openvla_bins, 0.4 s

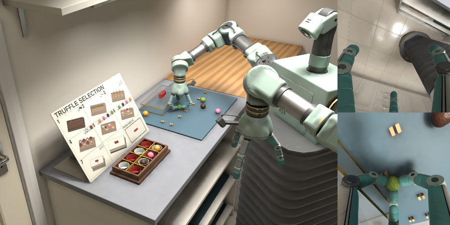R 53 -23 1874, 0 87 50, 10 49 -86, 22, tips 0 -20 132, 17 9 132, -16 9 132. L 228 130 1029, 0 87 50, -40 -46 80, 142, tips 0 82 147, 71 -41 147, -71 -41 147. Base. Camera 1786, 0 -87 -50

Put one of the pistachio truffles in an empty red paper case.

128 129 127 128 128 128 13 128 128 128 128 128 128 128 128 128 128 128 128 128 128 128 255 128 128 128 128 128 128 128 128 128 128 128 128
